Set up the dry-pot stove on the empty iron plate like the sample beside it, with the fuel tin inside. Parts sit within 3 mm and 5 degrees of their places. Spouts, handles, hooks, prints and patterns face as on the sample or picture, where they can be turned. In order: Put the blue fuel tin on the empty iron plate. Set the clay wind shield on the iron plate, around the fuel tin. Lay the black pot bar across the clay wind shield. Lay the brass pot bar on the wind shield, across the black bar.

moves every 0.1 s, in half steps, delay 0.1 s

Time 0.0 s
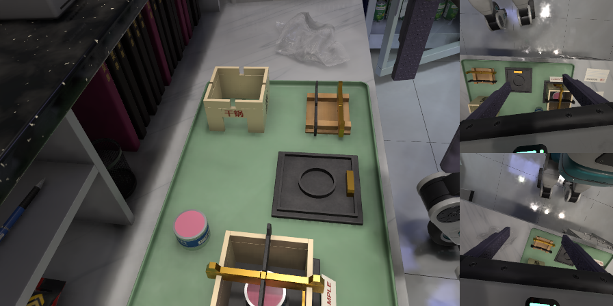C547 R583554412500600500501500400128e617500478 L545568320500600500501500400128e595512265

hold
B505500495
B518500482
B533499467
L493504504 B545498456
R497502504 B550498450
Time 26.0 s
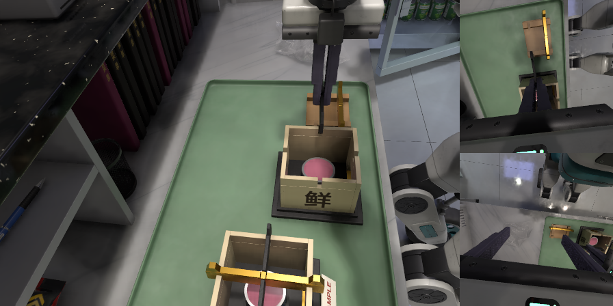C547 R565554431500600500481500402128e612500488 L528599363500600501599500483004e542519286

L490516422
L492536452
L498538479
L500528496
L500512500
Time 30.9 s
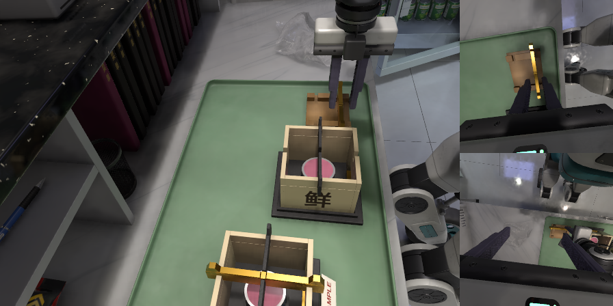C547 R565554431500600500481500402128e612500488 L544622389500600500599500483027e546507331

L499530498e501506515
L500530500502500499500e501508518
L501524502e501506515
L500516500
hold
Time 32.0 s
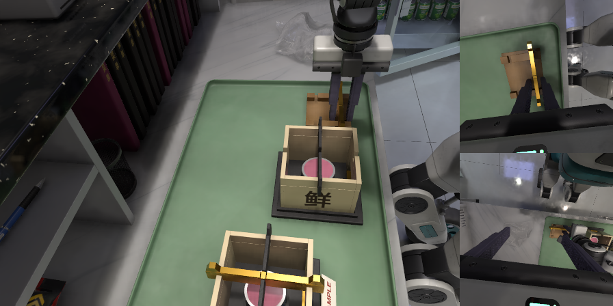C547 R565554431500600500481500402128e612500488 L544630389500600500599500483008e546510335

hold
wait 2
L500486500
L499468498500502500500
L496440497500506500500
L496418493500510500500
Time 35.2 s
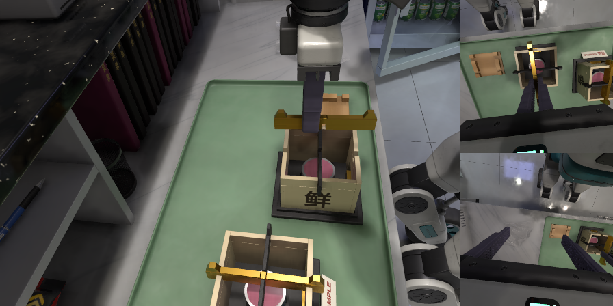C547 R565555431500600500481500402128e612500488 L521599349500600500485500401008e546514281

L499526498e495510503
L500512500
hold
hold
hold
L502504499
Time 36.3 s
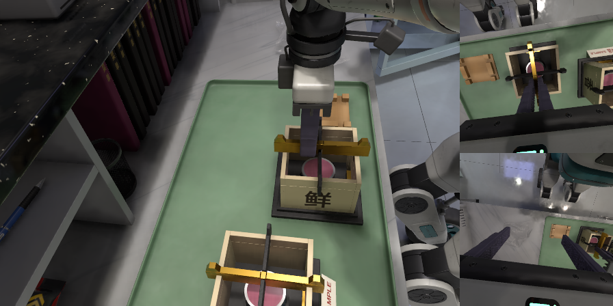C547 R565554431500600500481500402128e612500488 L521610349501600500483500401008e544518282

L500516500
L500510500
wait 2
L502500499
hold
L502502499500500500519
hold
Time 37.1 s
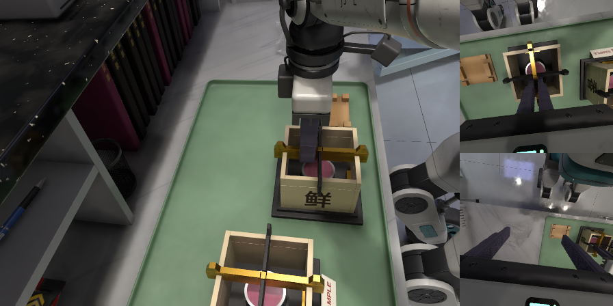C547 R565554431500600500481500402128e612500488 L521612349501600500483500401008e543519282

hold
hold
hold
hold
L498492501
L500482500
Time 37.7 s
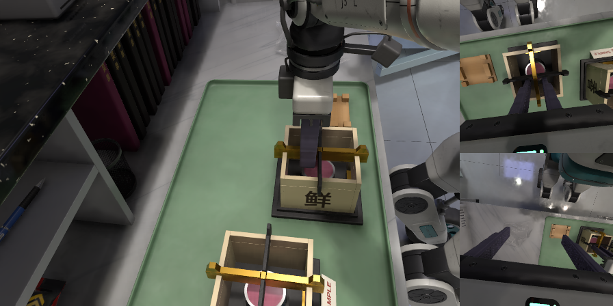C547 R565555431500600500481500402128e612500488 L521613349501600500483500401027e543519282

L504464498
L508442498e517470493
L515428499
L525424496
L528430494500500500540
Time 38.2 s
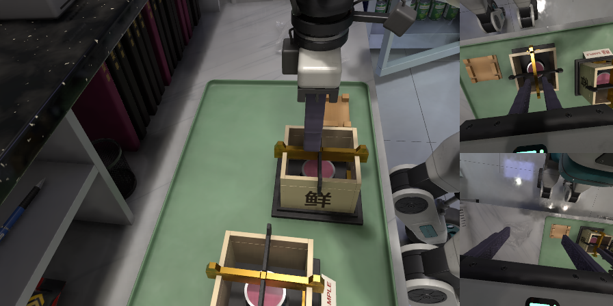C547 R565554431500600500481500402128e612500488 L523598348500600500483500401027e548512279

L527440495500500500540
L523454497499500498540
L514470497499500498540e512482498
L508484498500500500540
L504496500500500500540
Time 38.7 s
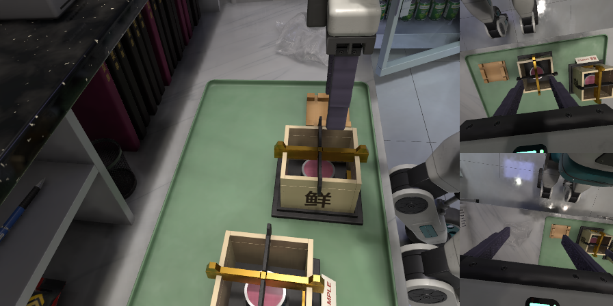C547 R565554431500600500481500402128e612500488 L529585347500600500483500401067e553507276

L500500500499500498540
L498500501499500498540
L500500500500500500540
L500500500500500500540
L500500500500500500540
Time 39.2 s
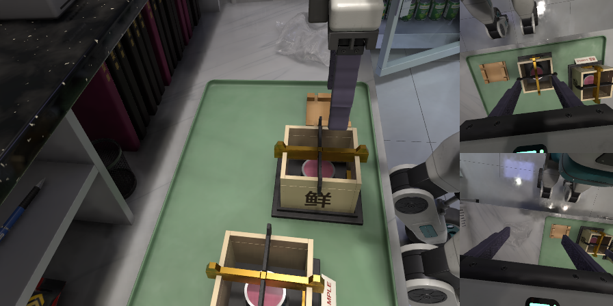C547 R565555431500600500481500402128e612500488 L529585347501600500483500401097e553507276

L500500500500500500521
hold
hold
hold
hold
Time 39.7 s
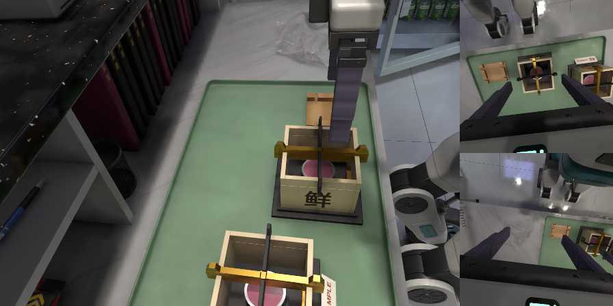C547 R565554431500600500481500402128e612500488 L529585347501600500483500401128e553507276

hold
hold
hold
hold
hold
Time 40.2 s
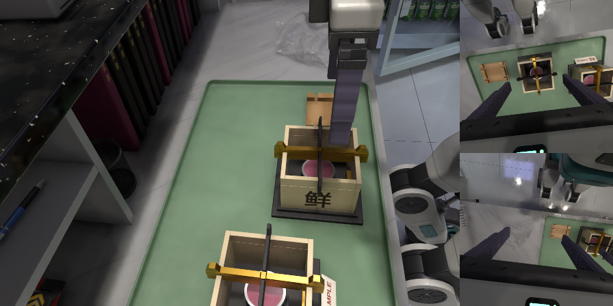C547 R565554431500600500481500402128e612500488 L529585347501600500483500401128e553507276

hold
hold
hold
hold
hold
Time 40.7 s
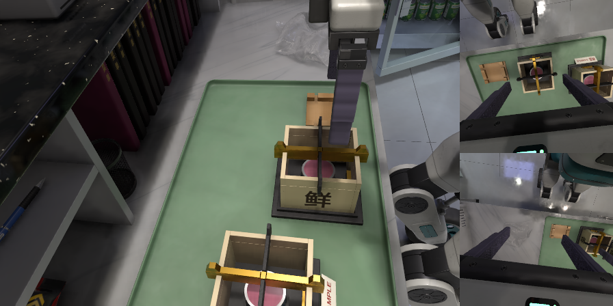C547 R565554431500600500481500402128e612500488 L529585347501600500483500401128e553507276

done
